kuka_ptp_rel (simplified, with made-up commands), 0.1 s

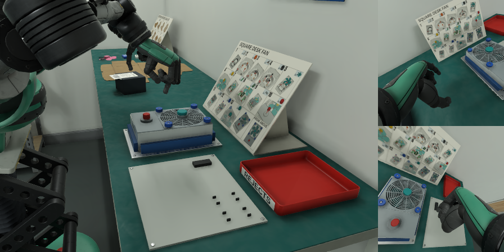R joints 140 48 -104 127 81 -89 94, 464 -124 195, 0 1 -100, 96 -29 -1, 0, tips 21 44 80, 17 48 124, 6 44 75, -10 40 66, -22 39 60. L joints 110 89 -81 129 91 -63 42, 465 244 170, -3 -30 -95, -100 10 0, 47, tips 15 -4 123, 15 -89 124, 6 -43 74, -10 -40 66, -22 -39 59. Torso joints 164. Base. Camera 288 -856 433, 29 86 -42, 95 -31 2

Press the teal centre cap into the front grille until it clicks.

R: PTP_REL {A1 0.02, A2 0.14, A3 0.07, A4 0.09, A5 0.04, A6 -0.06, A7 -0.05}
L: PTP_REL {A1 0.01, A2 -0.06, A3 0.01, A4 -0.02, A5 -0.02, A6 -0.03, A7 0.04}
L: GRIP(46.5)
